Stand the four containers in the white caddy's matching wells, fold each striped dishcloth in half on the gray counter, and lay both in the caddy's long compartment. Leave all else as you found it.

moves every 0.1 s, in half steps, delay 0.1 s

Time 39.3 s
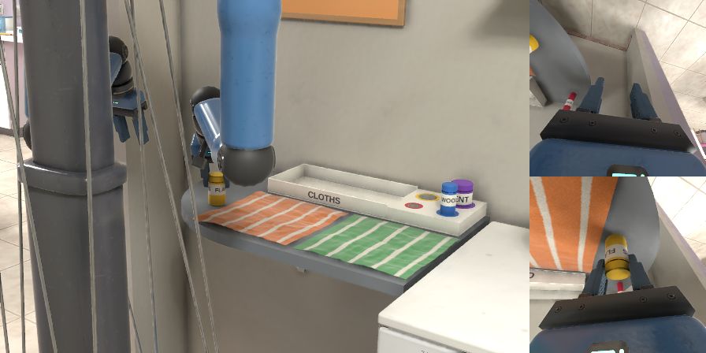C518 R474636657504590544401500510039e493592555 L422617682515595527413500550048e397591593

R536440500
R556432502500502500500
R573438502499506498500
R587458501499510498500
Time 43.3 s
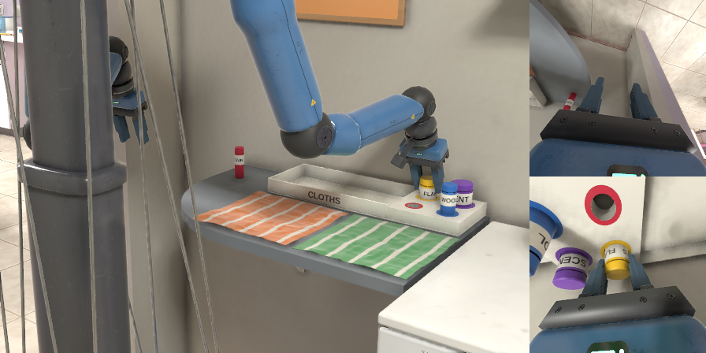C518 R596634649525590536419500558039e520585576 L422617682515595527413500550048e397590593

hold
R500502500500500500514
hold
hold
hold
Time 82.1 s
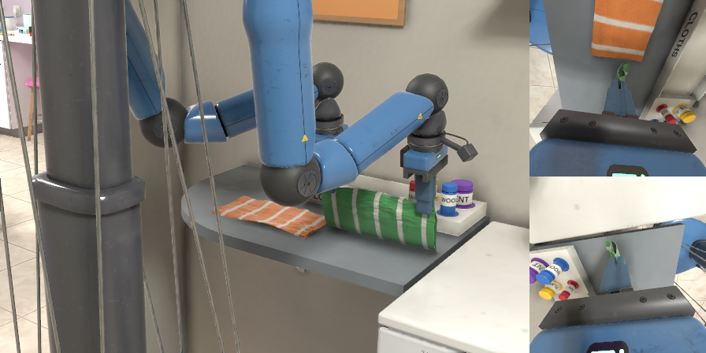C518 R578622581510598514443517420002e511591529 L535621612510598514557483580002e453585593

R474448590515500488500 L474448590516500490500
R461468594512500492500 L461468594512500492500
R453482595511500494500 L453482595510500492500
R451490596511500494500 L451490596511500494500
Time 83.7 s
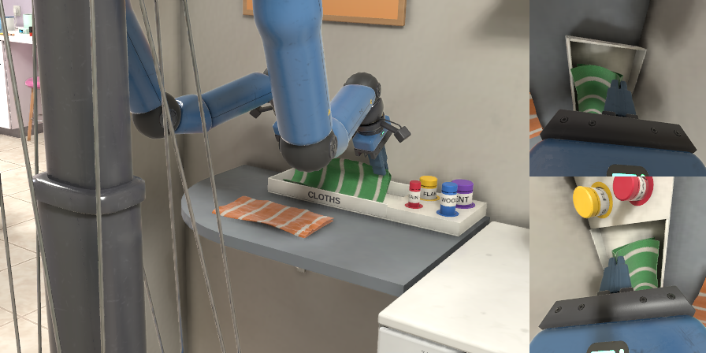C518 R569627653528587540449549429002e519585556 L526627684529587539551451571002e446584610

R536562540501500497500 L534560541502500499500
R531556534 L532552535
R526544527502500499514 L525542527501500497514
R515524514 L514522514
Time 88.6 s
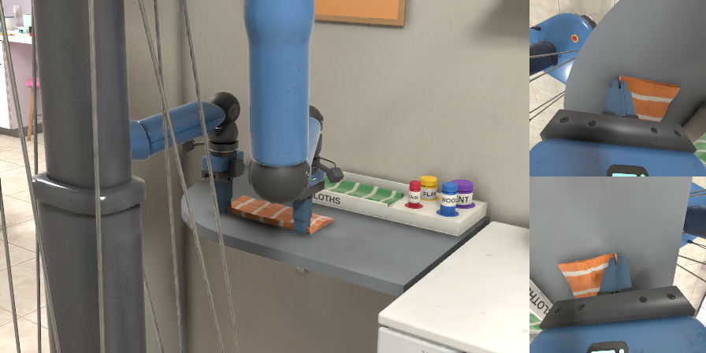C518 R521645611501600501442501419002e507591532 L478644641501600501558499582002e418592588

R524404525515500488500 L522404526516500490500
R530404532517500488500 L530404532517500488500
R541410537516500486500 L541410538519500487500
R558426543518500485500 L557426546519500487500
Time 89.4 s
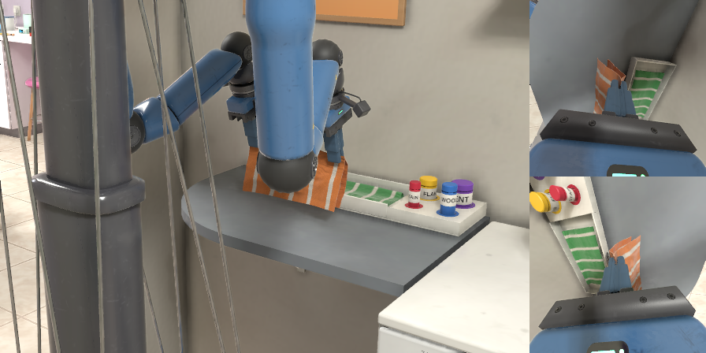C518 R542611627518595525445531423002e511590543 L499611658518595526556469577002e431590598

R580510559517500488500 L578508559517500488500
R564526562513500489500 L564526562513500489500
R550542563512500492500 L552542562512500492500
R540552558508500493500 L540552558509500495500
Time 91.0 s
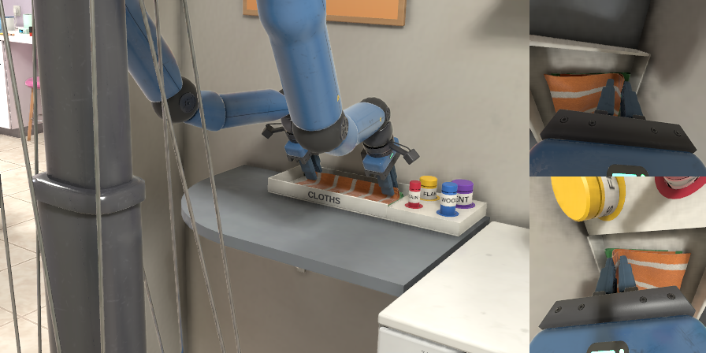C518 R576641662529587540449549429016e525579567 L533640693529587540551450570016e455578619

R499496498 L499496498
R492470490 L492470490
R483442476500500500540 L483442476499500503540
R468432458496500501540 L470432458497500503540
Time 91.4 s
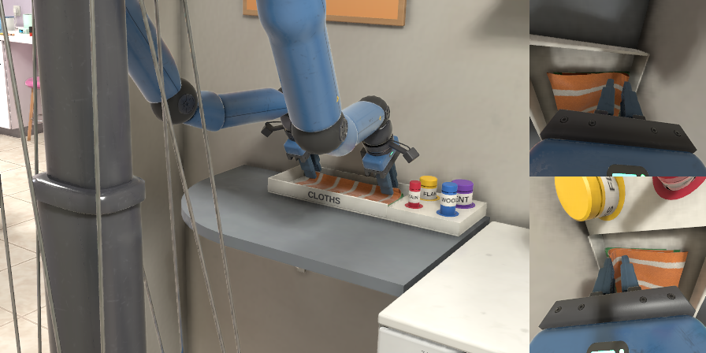C518 R575638661529587540449550429016e524580565 L532638692529587540551450570016e453579617

R458436441493500505540 L458436441493498505540
R449448429490500508540 L449450429490498508540
R445464424486500509540 L445464424486500509540
R445472422484500510530 L445470422484500510531
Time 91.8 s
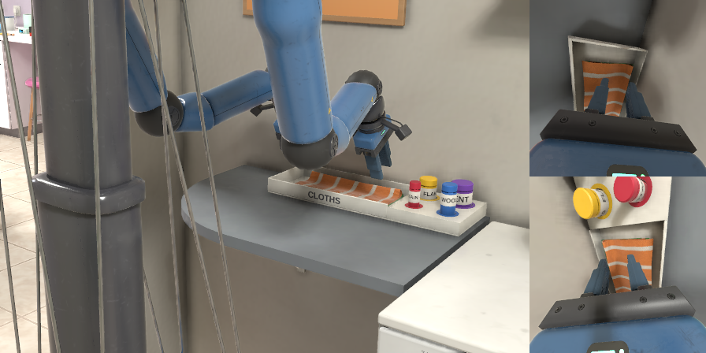C518 R567624649526589537448545427042e519585556 L524624680526589537552455573041e446584610

R445472422484500510500 L445472422487500511500
R450474431486500509500 L449476429489500510500
R458480443490500508500 L460480442490500508500
R476490468 L478488468493500505500
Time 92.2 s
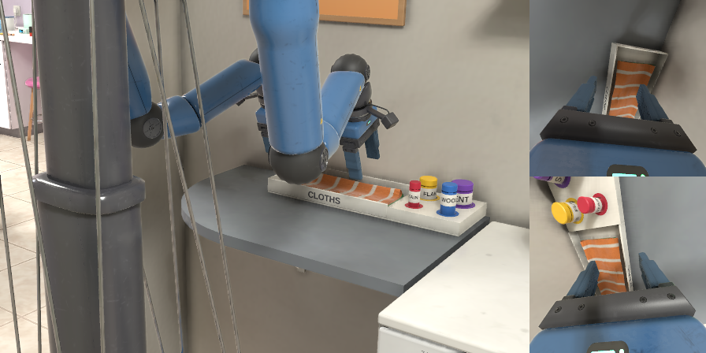C518 R555618633520594527446534423072e515589547 L512618664519594528555466576072e439588603

R492498490497500503500
L500502500
L501502502498500501500
hold
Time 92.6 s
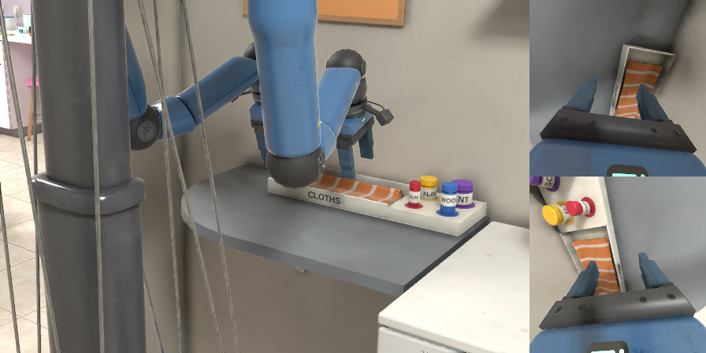C518 R552616629518595525445531423072e514589545 L509616660518595525555469577072e437589602

hold
hold
hold
hold
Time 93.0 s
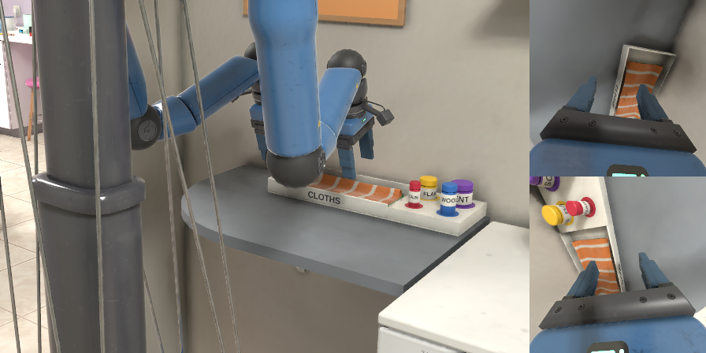C518 R552617629518595525445530422072e514589545 L509616660518595525555470577072e438588602

hold
hold
hold
hold
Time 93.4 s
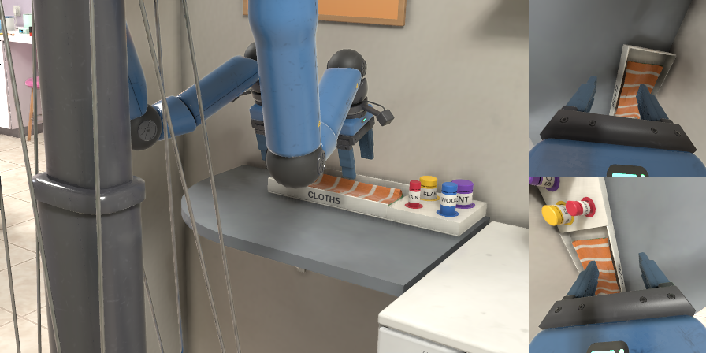C518 R552617629518595525445530422072e514589545 L509616660518595525555470578072e438588602

hold
hold
hold
hold
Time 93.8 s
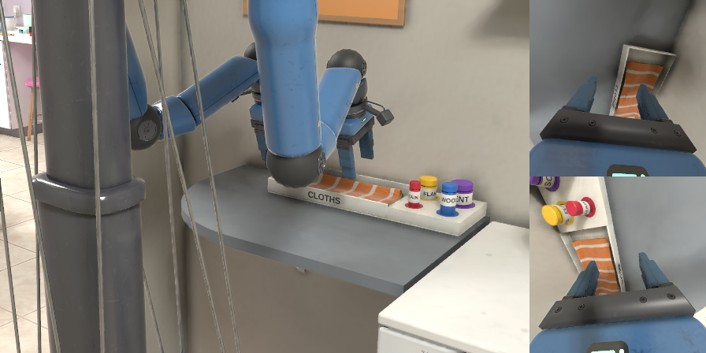C518 R552617629518595525445530422072e514589545 L509616660518595525555470577072e438588602

done
